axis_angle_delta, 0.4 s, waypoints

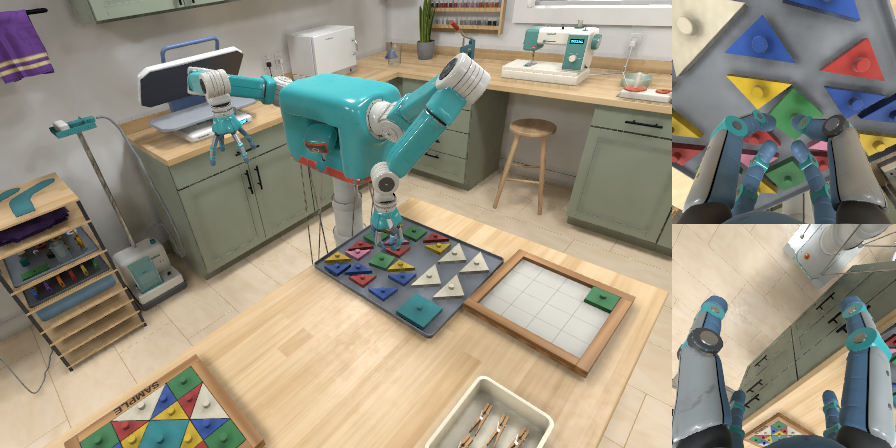R 417 -40 297, 0 0 -100, 0 100 0, 126, tips 0 -73 123, 72 0 123, 0 72 123, -72 0 123. L 252 435 76, 0 1 -100, 99 16 1, 25, tips 0 19 123, 20 0 123, 0 -19 123, -19 0 123. Base. Camera 922 1034 766, -53 -64 -56, -73 68 -10

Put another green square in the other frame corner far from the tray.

right position: 0.0 0.0 0.0
left position: 0.7 -1.3 -0.4; rotation: -0.56 -0.59 0.59 0.6; gripper: 2.5; thumb: 0.0 0.0 0.0; index: 0.0 0.0 0.0; middle: 0.0 0.0 0.0; ring: -0.1 0.0 0.0
base: 0.0 0.0 0.0
